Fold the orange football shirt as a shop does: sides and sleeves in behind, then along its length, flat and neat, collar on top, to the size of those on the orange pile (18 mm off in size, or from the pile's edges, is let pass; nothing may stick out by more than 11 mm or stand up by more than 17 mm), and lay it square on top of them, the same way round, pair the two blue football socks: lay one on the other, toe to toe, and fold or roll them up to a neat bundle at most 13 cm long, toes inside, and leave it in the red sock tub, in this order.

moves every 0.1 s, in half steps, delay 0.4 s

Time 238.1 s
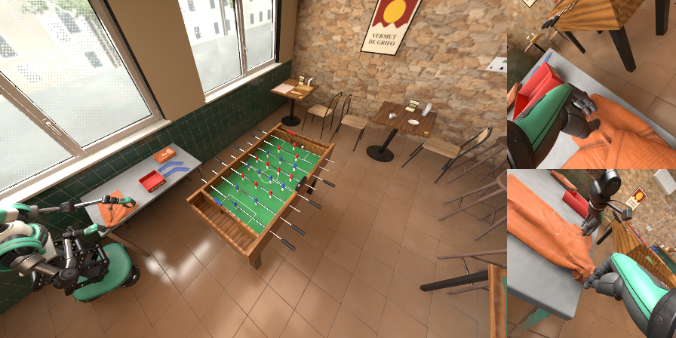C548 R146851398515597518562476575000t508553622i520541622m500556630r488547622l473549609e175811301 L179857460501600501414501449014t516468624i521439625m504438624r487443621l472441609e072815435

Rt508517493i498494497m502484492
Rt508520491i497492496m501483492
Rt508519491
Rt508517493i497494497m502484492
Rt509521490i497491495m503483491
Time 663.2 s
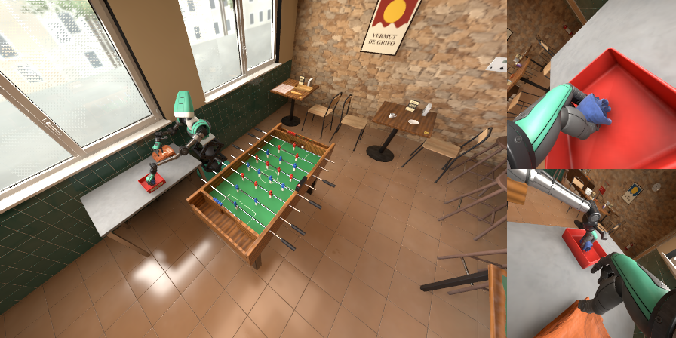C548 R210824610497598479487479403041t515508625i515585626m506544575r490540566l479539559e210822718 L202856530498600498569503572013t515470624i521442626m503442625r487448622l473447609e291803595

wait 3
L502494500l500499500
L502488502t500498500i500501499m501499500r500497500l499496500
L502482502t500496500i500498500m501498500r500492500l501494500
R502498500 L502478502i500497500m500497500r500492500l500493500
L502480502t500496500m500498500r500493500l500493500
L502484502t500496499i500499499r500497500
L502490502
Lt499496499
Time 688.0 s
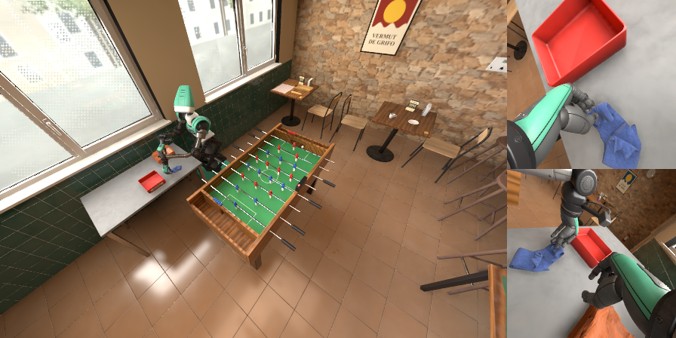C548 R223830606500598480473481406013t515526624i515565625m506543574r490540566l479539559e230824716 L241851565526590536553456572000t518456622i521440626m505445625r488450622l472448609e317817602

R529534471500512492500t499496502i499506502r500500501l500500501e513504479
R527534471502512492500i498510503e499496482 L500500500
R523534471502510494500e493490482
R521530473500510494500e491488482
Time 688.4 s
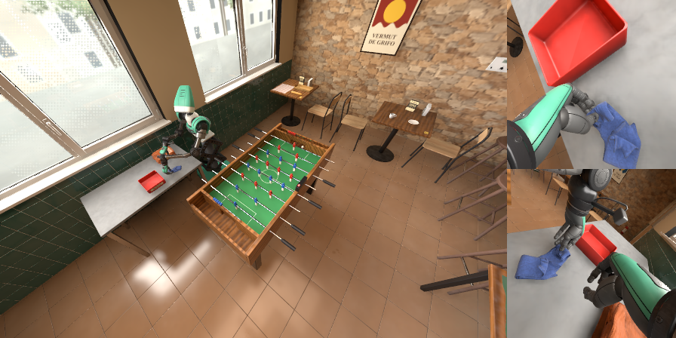C548 R230837601504598481464484408000t516537621i517555622m506543572r490540564l479539558e235826711 L241851565527589536553455572000t518456622i521440626m505445625r488450622l472448609e316816602

R521530475502508494500e489488481
R517528475502506494500e491488478
R513526477502506496500e501492480
R511524481502506496500e509498482
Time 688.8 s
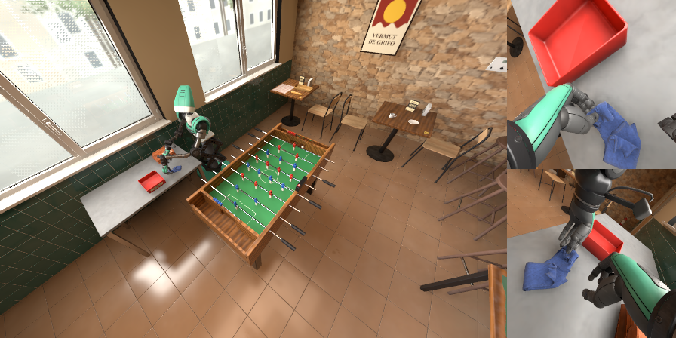C548 R235844595507598482455487411009t515529625i515564625m506544575r490540566l479539560e235825707 L241851565527589536553455572000t518456622i521440626m505445625r488450622l472448609e316816602

R509518482500506496500
R509514486500504498500
R504508494
hold
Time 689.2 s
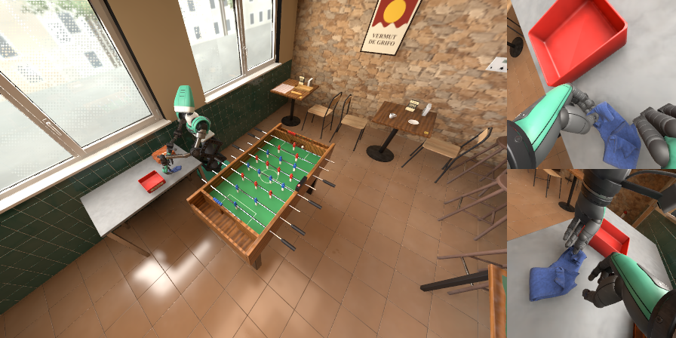C548 R239850590510598484451491413009t515529625i515564625m506544575r490540566l479539560e235823702 L241851565527589536553455572000t518456622i521440626m505445625r488450622l472448609e316816602

hold
hold
hold
hold
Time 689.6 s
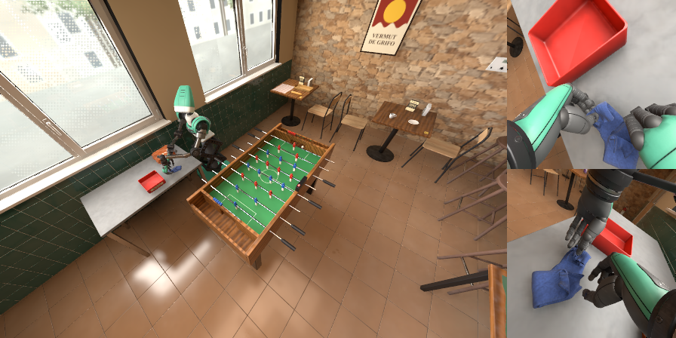C548 R240852588510598484449491414009t515529625i515564625m506544575r490540566l479539560e236823701 L241851565527589536553455572000t518456622i521440626m505445625r488450622l472448609e316816602

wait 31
R502500496500496498500t500504500i500499500 L502498500504500504500
R502500492500492496500t501508498i501495499m500500498r500500499l500500499 L502498498508500508500
R503498490500488496500t500503499i500499500m500500499r499500500l501500500 L502500498509500512500
R503500488500484496500t500499500r500500501l501500500 L502500496511500515500
R501500486498482496500i500501501m500500501r500500501l500500501 L504498496511500517500
R503498486498482494500 L504496496513500517500
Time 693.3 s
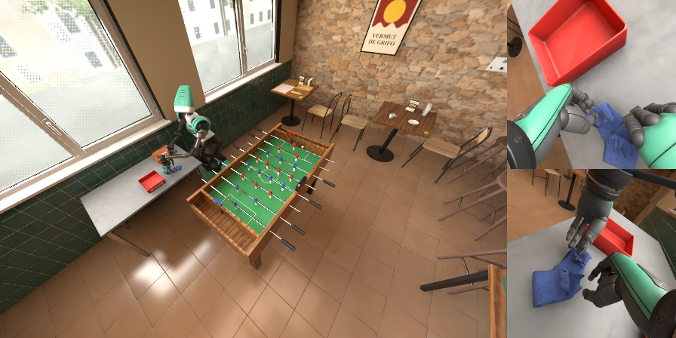C548 R240852587512598484452492413006t515532624i515563625m506544574r490540566l479539560e236823700 L241851565524589539554454571000t518456622i521440626m505445625r488450622l472448609e317817602

R503500486498484494500 L504498498513500517500
R503498486498484496500 L504500498511500517500
R503498488498486496500 L504500496509500512500
R502500492500490496500 L502498498507500510500
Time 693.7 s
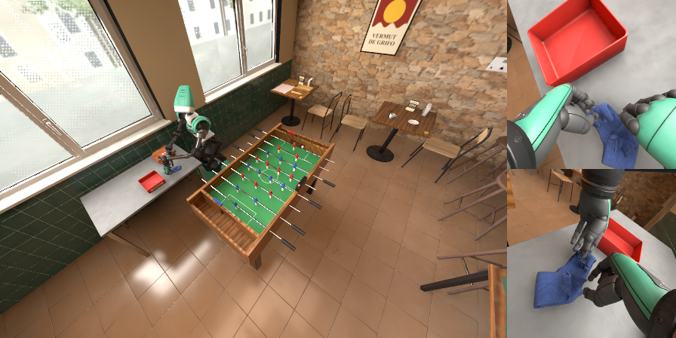C548 R241853585516598485461493408006t515532624i516563626m506544574r490540566l479539560e234821699 L242851565515588545559455567000t518456622i521440626m505445625r488450622l472448609e319818603

hold
R500498500500498500500 L500500500
hold
hold
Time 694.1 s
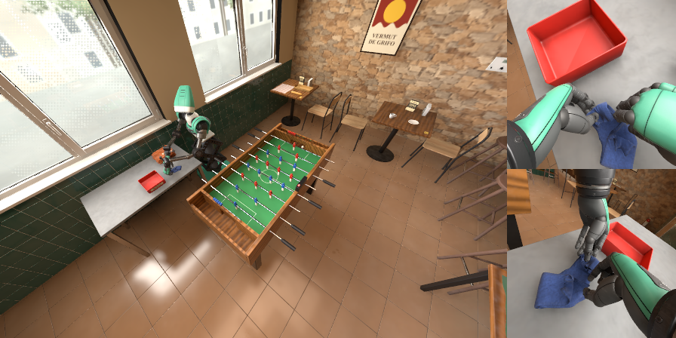C548 R241853582522597487472494404006t515532624i516562626m506544574r490540567l479539560e233819696 L242851565505585553564457563000t519456622i521440626m505445625r488450622l472448609e322820604

R500500500
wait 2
R500502500
R502504500
R502506498
R502508498
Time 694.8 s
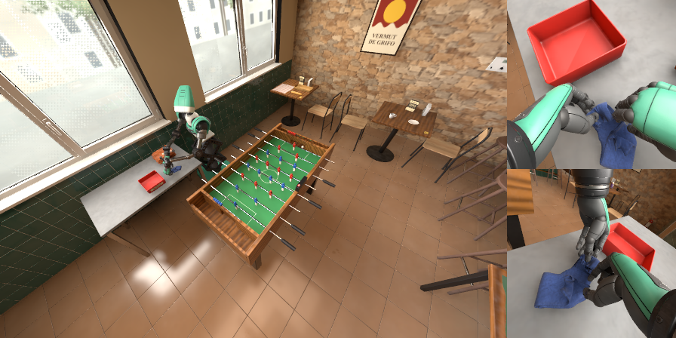C548 R241852582522597487473494404006t515532624i516562626m506544574r490540567l479539560e232819696 L242851565505585553565457563000t519456622i521440626m505445625r488450622l472448609e322820604

R500508498502498500500
R500508498
R500506498
R502506500
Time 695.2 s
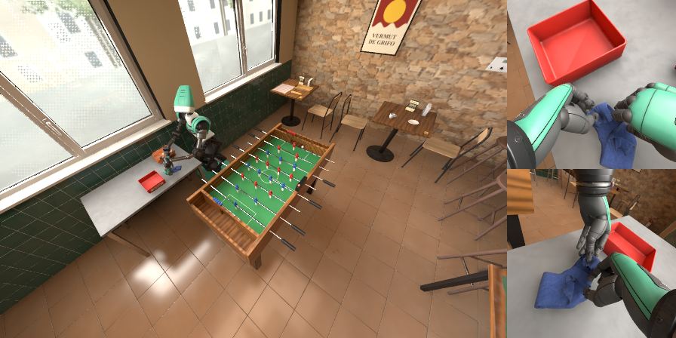C548 R242854581522597487473494404006t515532624i516562626m506544574r490540567l479539560e233819695 L242851565505585553565457563000t519456622i521440626m505445625r488450622l472448609e322820604

hold
hold
R500500500
hold
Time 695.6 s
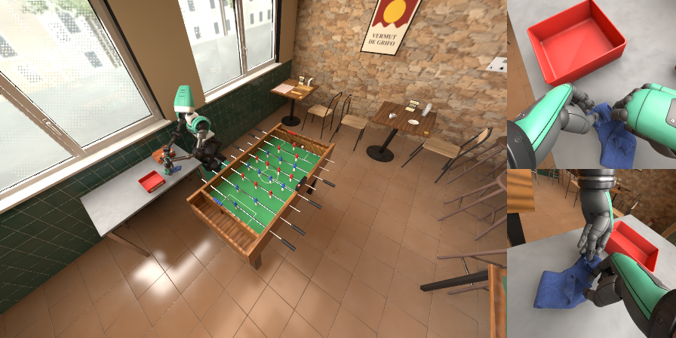C548 R242855581522597488474494404006t515532624i516562626m506544574r490540567l479539560e233819695 L242851565505585553565457563000t519456622i521440626m505445625r488450622l472448609e322820604

Rt500502500i500497500
Rt500505500i500494500
Ri500494500
Rt500505500i501493500
Rt500504500i501493500
Rt500504500i501493499
Rt500504500i501493498
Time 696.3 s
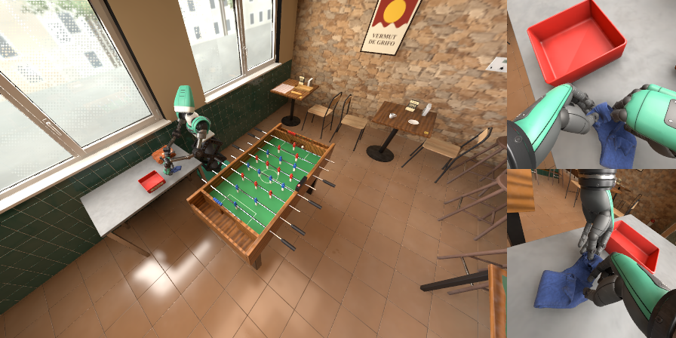C548 R242856581522597488474494404003t515533624i516560626m506544574r490540567l479539560e233819695 L242851565505585553565457563000t519456622i521440626m505445625r488450622l472448609e322820604

Rt500505500
Rt500507500
Rt500508499
Rt500508499i500498500
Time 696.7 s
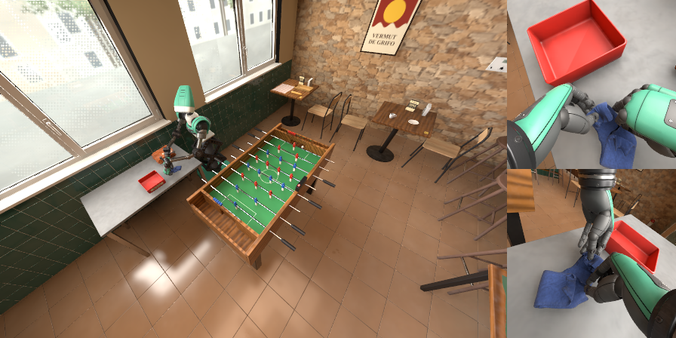C548 R242856581522597488474494404000t515538625i517552626m506544574r490540567l479539560e233819695 L242851565505585553565457563000t519456622i521440626m505445625r488450622l472448609e322820604

Rt501509496i501494498m500500499r500500499l500500499
Rt502514495i503487495m500500497r500500497l501500497
Rt502520493i503482493
Rm500500497r500500497
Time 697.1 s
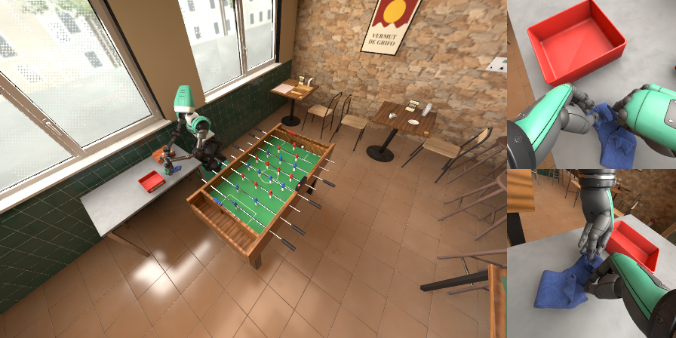C548 R242856581522597488474494404000t514541626i517551625m506544574r490540567l479539560e233819695 L242851565505585553565457563000t519456622i521440626m505445625r488450622l472448609e322820604

Rt503521493m500500497r500500497l501500497
Rm500500497
Rt504521493i501484493m500500497r500500497
Rm500500497r500500497l500500498
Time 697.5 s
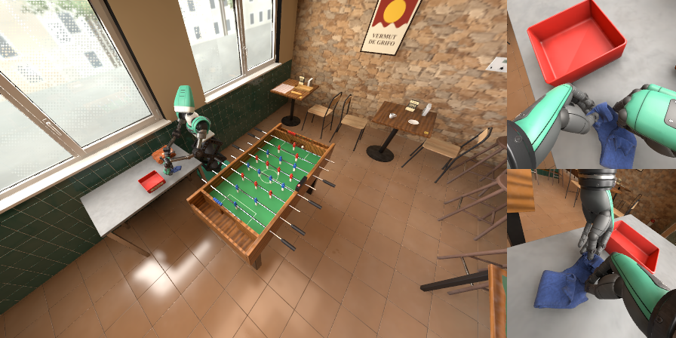C548 R242856581522597488474494404000t513540626i519548625m506544572r490540564l479539557e233819695 L242851565505585553565457563000t519456622i521440626m505445625r488450622l472448609e322820604

Rm500500497l500500498
Rm500500497r500501497l500500498
Rm500500497l500501498
hold
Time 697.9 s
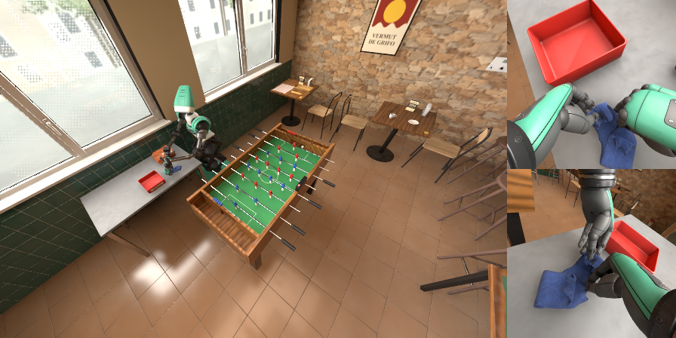C548 R242856581522597488474494404000t512542626i519549625m506544568r490540560l479539555e233819695 L242851565505585553565457563000t519456622i521440626m505445625r488450622l472448609e322820604

Rm500501498r500501499
Rl500501499
Rr499501499
R500496500r499501499l500501499
R502494500498500500500
R504492500496500500500r500502499
R504490502496500502500
R504488502496500502500
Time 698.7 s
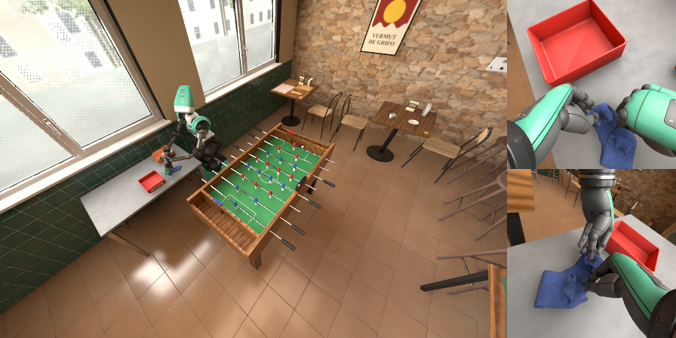C548 R242856581522597488474494404000t512542626i519549625m506545563r490542557l478541551e233819695 L242851565505585553565457563000t519456622i521440626m505445625r488450622l472448609e322820604

R504490502496500502500
R504492500496500500500
R502492500496500500500t503503499i498502500m500500501r500499501l500500501
Rt503502499m500499505r500498505l501499504
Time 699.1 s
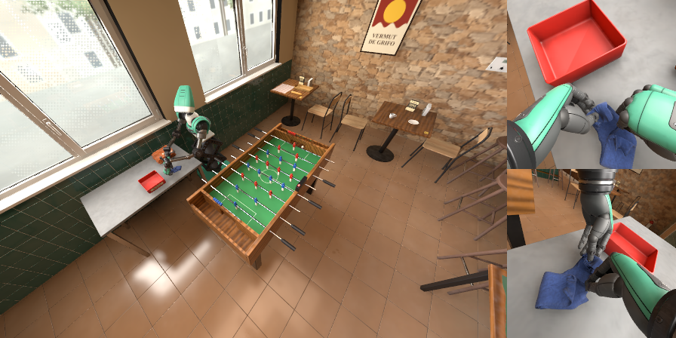C548 R242854581521597486474492404000t512542626i519549625m506545563r490543556l478541551e233819696 L242851565505585553565457563000t519456622i521440626m505445625r488450622l472448609e322820604

R500498502m500499507r500498507l501498506
Rt502506498i500495499m500499507r500498506
Ri501493498m500500503r500499502
Ri501494498m500500499r500500499l500501500
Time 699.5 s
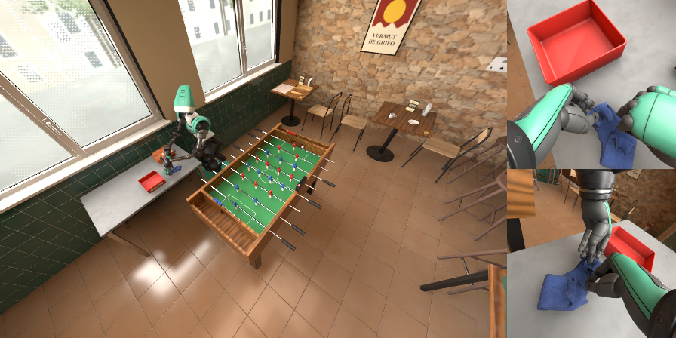C548 R243852581521596483474489404000t513542626i518551626m506545563r490543556l478541551e233820697 L242851565505585553565457563000t519456622i521440626m505445625r488450622l472448609e322820604

R504498500498500502500t502505498i501495499m500500499
R506494500496500502500l500500499
R508492502494500504500
R510492503492500504500
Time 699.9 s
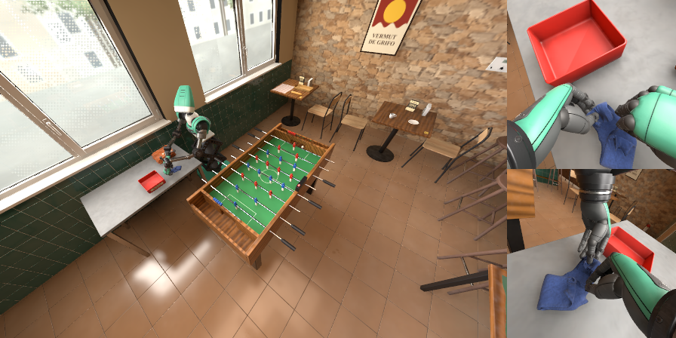C548 R243852581521596483474489404000t513541625i517552626m506544571r490541563l479539557e233820697 L242851565505585553565457563000t519456622i521440626m505445625r488450622l472448609e322820604

R512492501492498504500m500500499
R512490501492498504500
R510492503492500504500i501496499
R506494502494500504500
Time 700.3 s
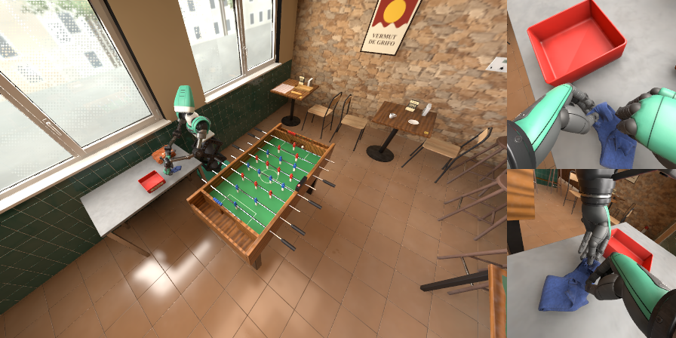C548 R244851581519596480474485405000t513541625i517552626m506544569r490541561l478540556e234821699 L242851565505585553565457563000t519456622i521440626m505445625r488450622l472448609e322820604

R504496500t502505498i501497499
R502498500498500500500t501504498
Ri500498499m500500501
Rt501502499i500502500m500500502r500500501l501500501
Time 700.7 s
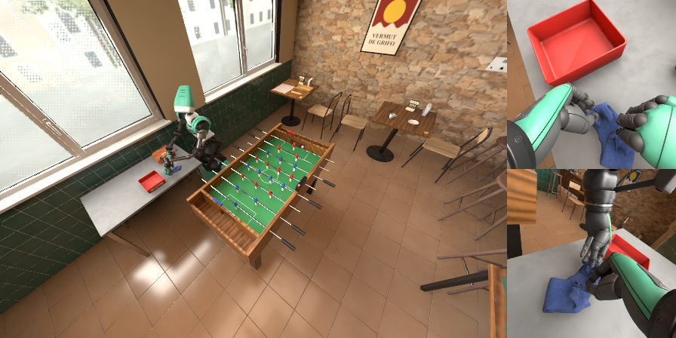C548 R246849581517595475475479405000t513541625i517552626m506544569r490541561l478540556e234822700 L242851565505585553565457563000t519456622i521440626m505445625r488450622l472448609e322820604

Rm500500503r500500503l501500502
Rm500500503l500500503
Rl500500502
R504498500502498502500t501502499i500504501m500500502r500500501
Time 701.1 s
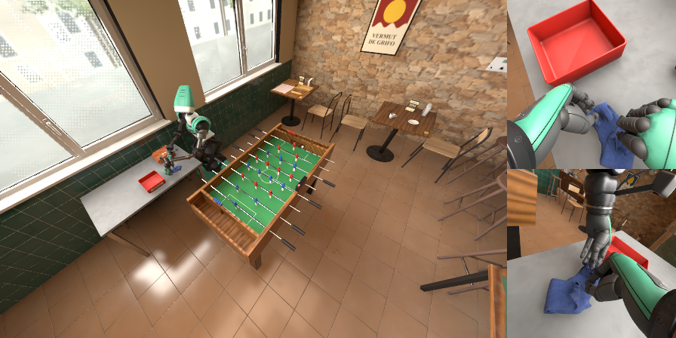C548 R247849581517595473475478406000t513539625i518549625m506543570r490541562l479540556e235823701 L242851565505585553565457563000t519456622i521440626m505445625r488450622l472448609e322820604

R508496500504496504500t501497499i499508501r500499501l500500501
R516494501504492508500t501493499i499513501m500500502r500500502
R520492501505490510500i499513501r500500502
R524492501505490512500i498508499r500500501
R526494501507488512500
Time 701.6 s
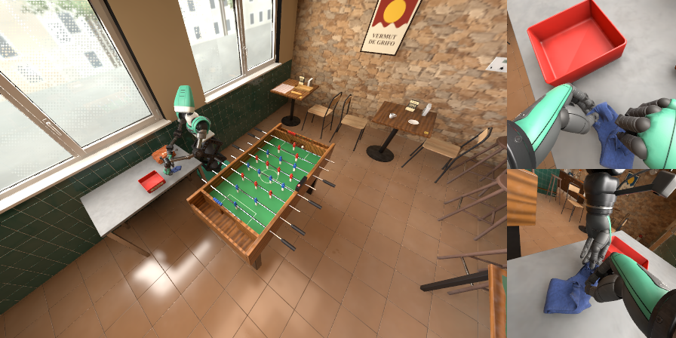C548 R247849582516595474476478406000t513538625i518550625m506543572r490541564l479539558e235822701 L242851565505585553565457563000t519456622i521440626m505445625r488450622l472448609e322820604

R528496503509488512500t500500501
R530498504509488514500
R534502504509488516500
R536504504511488517500t501501500
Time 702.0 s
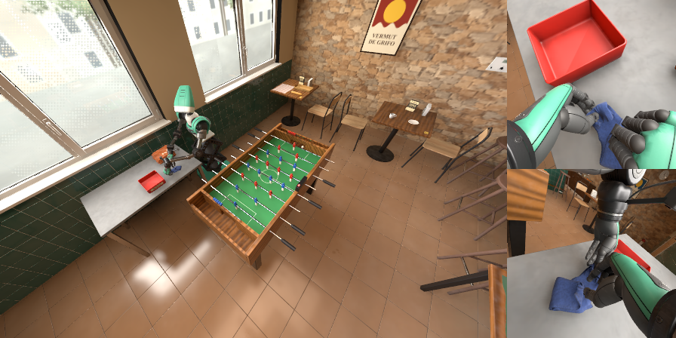C548 R251848582510597478484480403006t514532624i516562626m506543574r490540566l478539559e234821698 L242851565505585553565457563000t519456622i521440626m505445625r488450622l472448609e322820604

R530508504511490515500
R518510503511492513500
R508514500507496510500t500501500
R504516500506498506500
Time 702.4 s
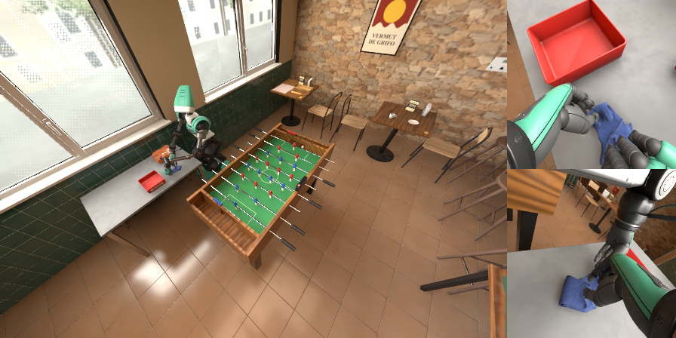C548 R257848583502599485494485401006t514532625i516562625m506543574r490540566l478539559e235820695 L242851565505585553565457563000t519456622i521440626m505445625r488450622l472448609e322820604

R502518500504500502500
R500516500504500500500
R500512500
hold
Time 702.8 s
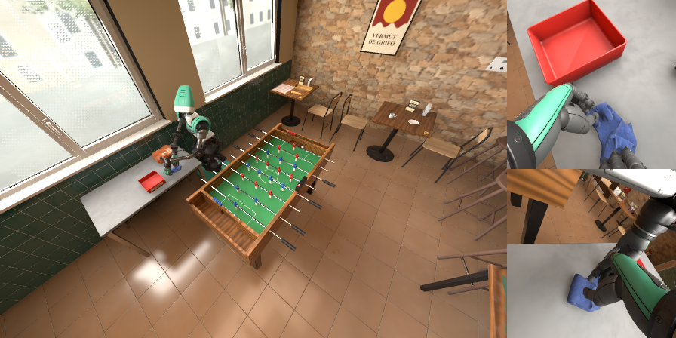C548 R261851584492599492501492400005t515533624i516562625m506544574r490540566l478539559e236818691 L242851565505585553565457563000t519456622i521440626m505445625r488450622l472448609e322820604

hold
hold
R496500500
R494500500
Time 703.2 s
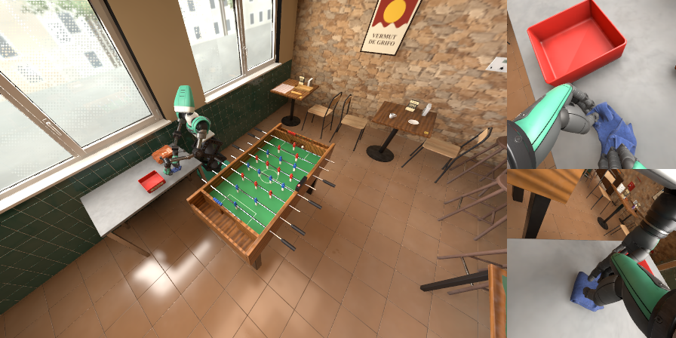C548 R261854584492600495501495400004t515533624i516562625m506544574r490540566l478539559e237818690 L242851565505585553565457563000t519456622i521440626m505445625r488450622l472448609e322820604

R490500501500500498500e490494501
R488500501
R484502501500500496500
R484502501
R482500499498502494500
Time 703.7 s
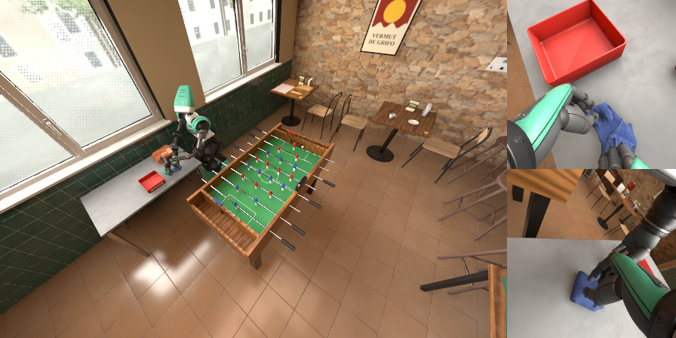C548 R260854584492600495501495400004t515533624i516562625m506543574r490540566l478539559e236818691 L242851565505585553565457563000t519456622i521440626m505445625r488450622l472448609e322820604

R480498499498504492500i500499500
R478500501498504492500
R478500501498502492500
R478500501499502490500
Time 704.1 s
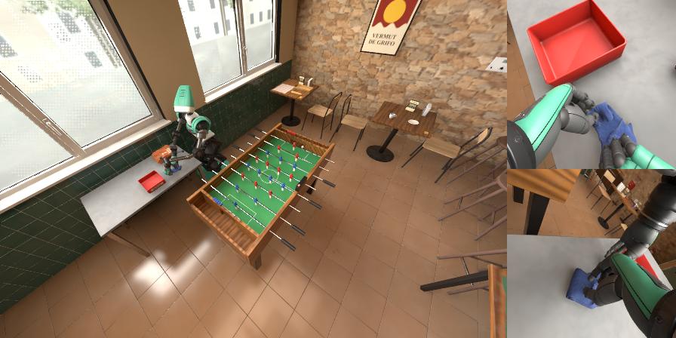C548 R257854584494600495501495400004t515533624i516562625m506543574r490540566l478539559e234817692 L242851565505585553565457563000t519456622i521440626m505445625r488450622l472448609e322820604

R476498501499504490500i500499500
R472498501497504490500
R472500501496504492500
R472500501498504492500
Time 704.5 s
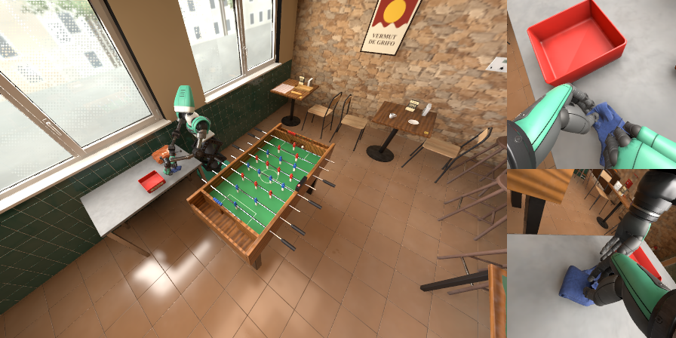C548 R253854584500600494498494400004t515533624i516561625m506543574r490540566l478539559e233817693 L242851565505585553565457563000t519456622i521440626m505445625r488450622l472448609e322820604

R474500501498504492500
R480496501496504492500
R490492501496502494500
R496484502494502498500
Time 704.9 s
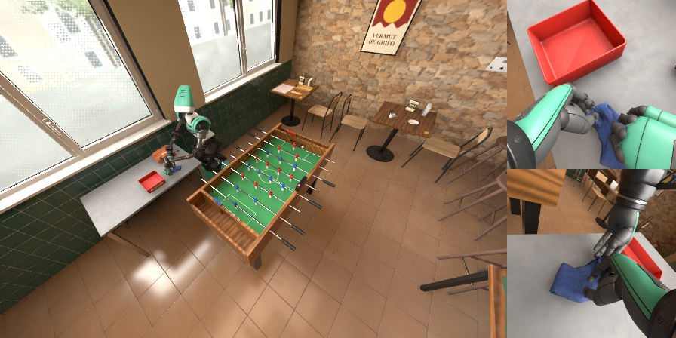C548 R247854584508599492495492400004t515533624i516560625m506543574r490540566l478539559e231817695 L242851565505585553565457563000t519456622i521440626m505445625r488450622l472448609e322820604

R500478502494500500500
R504480502496498502500
R506484502500498504500
R512490501502498506500
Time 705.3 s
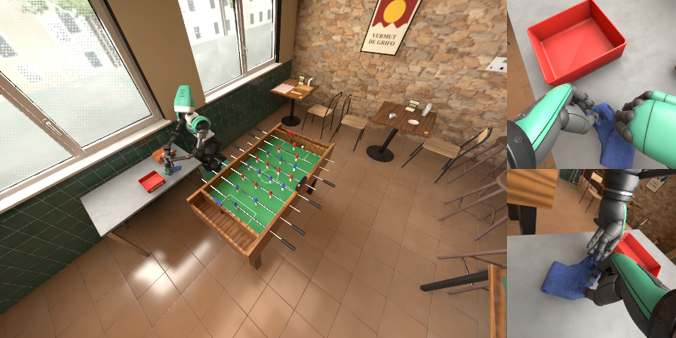C548 R243853584512599490492491401004t515533624i516560625m506543574r490540566l478539559e230817697 L242851565505585553565457563000t519456622i521440626m505445625r488450622l472448609e322820604

R516492499502496506500
R518494499502496506500
R520494501502496506500
R520496501
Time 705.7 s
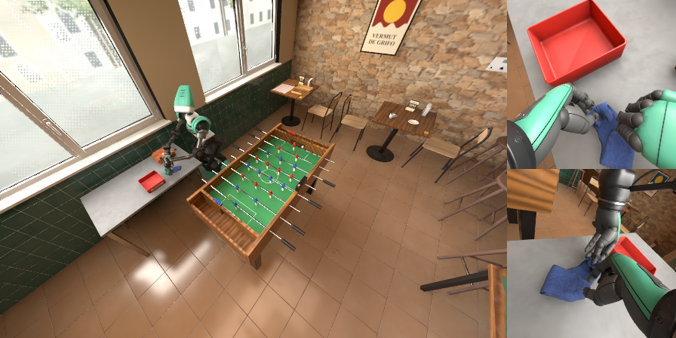C548 R244849584511599488493488401004t515533624i516560625m506543574r490540566l478539559e230817697 L242851565505585553565457563000t519456622i521440626m505445625r488450622l472448609e322820604

R520496499502498504500
R518498499
R514498499500498502500
R508500500500498502500
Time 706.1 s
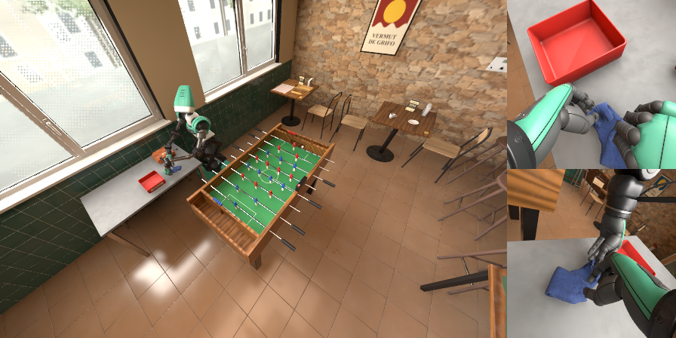C548 R248848584507599489496489401004t515533624i516560625m506543574r490540566l478539559e230817696 L242851565505585553565457563000t519456622i521440626m505445625r488450622l472448609e322820604

hold
hold
hold
R502502500502500500500t500495500i499506500
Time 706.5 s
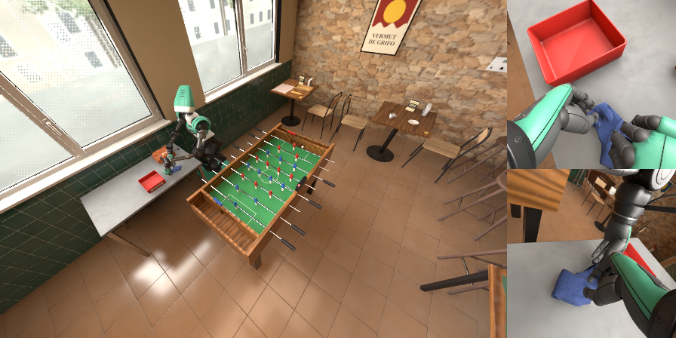C548 R251848584505599489498489401004t515533624i516560625m506543574r490540566l478539559e231817695 L242851565505585553565457563000t519456622i521440626m505445625r488450622l472448609e322820604

R504504500504500500500t500493500i499508500
R506506500504498502500
R508506500506498502500
R508506500506498502500
R506508498506498502500
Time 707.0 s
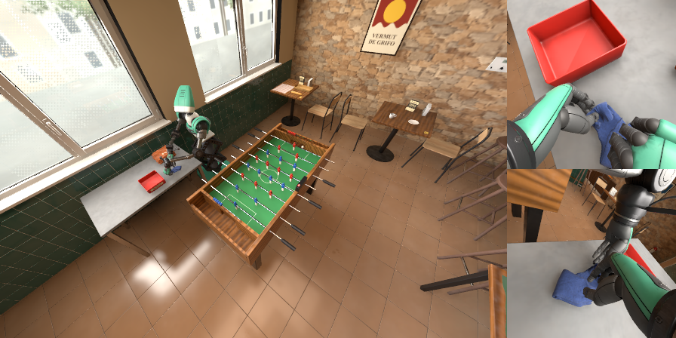C548 R251848584504599490498490400007t515531625i515562625m506544574r490540566l478539559e232817694 L242851565505585553565457563000t519456622i521440626m505445625r488450622l472448609e322820604

R504510500506498502500
R504510500504498502500
R504512500502498502500
R502512500502498502500
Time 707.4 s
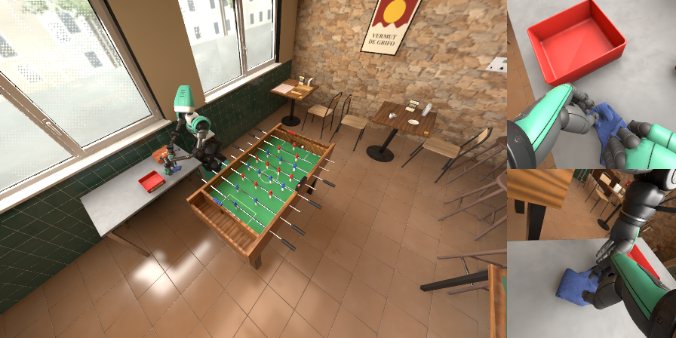C548 R253850584503600494500494400014t515526624i515568625m507544574r490540566l478539559e232816692 L242851565505585553565457563000t519456622i521440626m505445625r488450622l472448609e322820604

R502510500502498502500
R500508500
R500508500
R500508500
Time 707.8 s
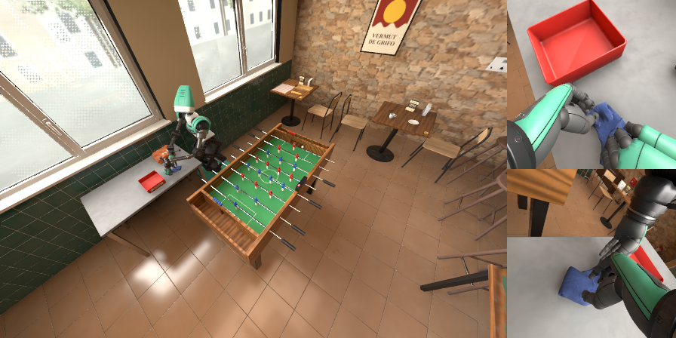C548 R253852584501600497501497400014t515526624i515568625m507544574r490540566l478539559e233816691 L242851565505585553565457563000t519456622i521440626m505445625r488450622l472448609e322820604

hold
hold
hold
R500500500
